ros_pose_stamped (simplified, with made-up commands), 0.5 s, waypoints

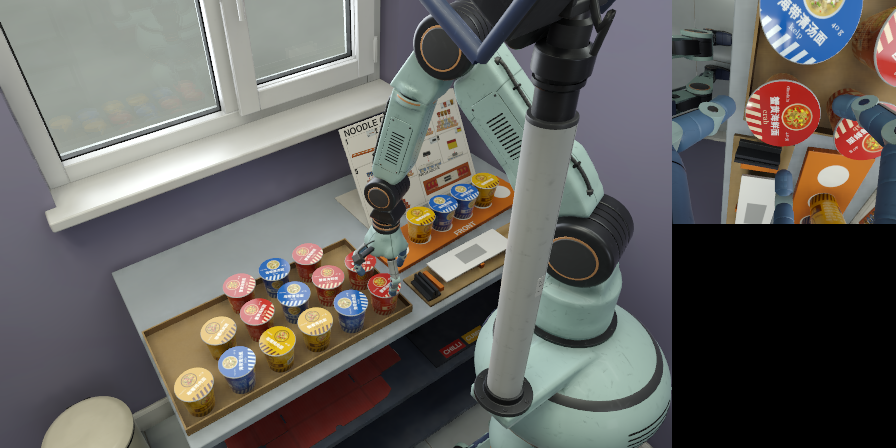R 356 120 119, 1 0 -100, 95 -30 1, 91, tips 0 -54 147, 47 27 147, -46 26 146. Base. Camera -333 659 1014, 65 -39 -65, -55 -84 -4
pose: {position: {x: 0.3562, y: 0.1203, z: 0.1185}, orientation: {x: 0.806, y: 0.592, z: 0.004, w: 0.004}}
gripper: {position: 0.0911}
thumb: {thumb_x: 0.0000, thumb_y: -0.0536, thumb_z: 0.1467}
index: {index_x: 0.0468, index_y: 0.0265, index_z: 0.1467}
middle: {middle_x: -0.0463, middle_y: 0.0264, middle_z: 0.1463}
base: {forward: 0.0000, left: 0.0000, turn_left: 0.000}

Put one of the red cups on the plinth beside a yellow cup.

pose: {position: {x: 0.3548, y: 0.1202, z: 0.0704}, orientation: {x: 0.806, y: 0.592, z: 0.004, w: 0.004}}
gripper: {position: 0.0915}
thumb: {thumb_x: 0.0000, thumb_y: -0.0543, thumb_z: 0.1466}
index: {index_x: 0.0466, index_y: 0.0265, index_z: 0.1467}
middle: {middle_x: -0.0468, middle_y: 0.0270, middle_z: 0.1463}
